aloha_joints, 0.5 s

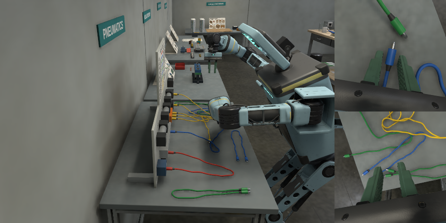R joints 154 77 -99 102 118 -106 -56, 412 -412 282, 2 25 -97, 100 -3 1, 26. L joints 113 6 -102 99 102 -52 -36, 346 -135 15, -27 -43 -86, -84 54 0, 26. Torso joints 408. Base. Camera 595 1331 761, 6 -91 -40, -100 -6 -2
[1.967, 0.100, -1.786, 1.730, 1.776, -0.905, -0.625, 0.23, 2.683, 1.336, -1.734, 1.783, 2.051, -1.854, -0.974, 0.23, 0.408, 0.000, 0.000, 0.000]

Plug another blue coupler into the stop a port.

[1.965, 0.100, -1.787, 1.729, 1.773, -0.905, -0.629, 0.00, 2.682, 1.336, -1.734, 1.782, 2.050, -1.853, -0.975, 0.23, 0.408, 0.000, 0.000, 0.000]
